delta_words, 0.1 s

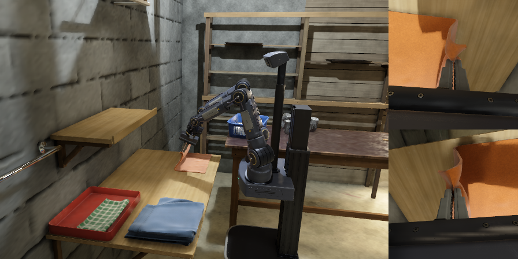R -18 649 2038, -40 92 -3, 89 38 -26, 3. L -58 650 1810, -37 92 16, -92 -38 7, 2. Base. Camera 770, 1 27 96, 100 -2 0

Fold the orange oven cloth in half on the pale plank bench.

R right 17 down 10 near 3 tipaway 3 ccw 1 tipleft 2 close 2 L right 17 down 11 near 2 tipnear 1 tipleft 3 close 2 B500500500
